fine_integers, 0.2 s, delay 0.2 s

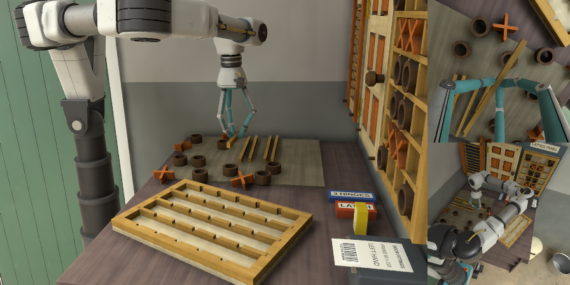R 493 -61 117, 2 1 -100, -99 15 -2, 5, tips 0 -13 198, 5 5 198, -5 5 197. Base. Camera 599 -1120 458, -15 93 -32, 99 14 -4
49347,-6120,11710,-20341,23646,-88,511,0,-1295,19849,457,495,19756,-526,487,19734,0,0,0

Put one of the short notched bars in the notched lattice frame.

50916,-17197,11692,-19027,24507,-216,23,0,-320,19554,-411,-218,19352,340,-205,19343,-10,0,0
